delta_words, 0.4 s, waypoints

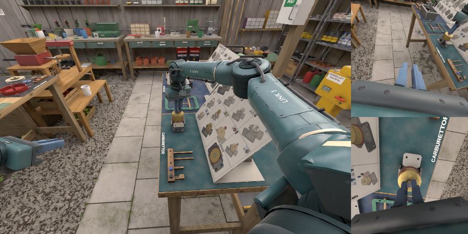R 12 405 588, 0 100 0, -91 0 -42, 12. L -355 320 290, 22 57 79, 96 0 -27, 12. Base. Camera 513, 0 61 79, 100 0 0

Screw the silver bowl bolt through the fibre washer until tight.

R down 1 cw 29 close 12 L right 0 B500500500
